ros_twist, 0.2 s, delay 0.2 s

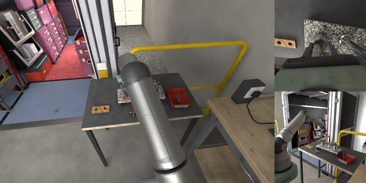R 682 114 112, 0 0 -100, 22 -98 0, 50. Base. Head -8 44. Camera 13 138 736, 71 -11 -70, -15 -99 0

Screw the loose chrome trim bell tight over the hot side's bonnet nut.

twist: {linear: {x: 0.000, y: 0.000, z: 0.000}, angular: {x: 0.00, y: 0.00, z: -0.04}}
gripper: {position: 0.060}
cmd_vel: {linear: {x: 0.000, y: 0.000}, angular: {z: 0.00}}
head: {pan: 0.00, tilt: 0.00}
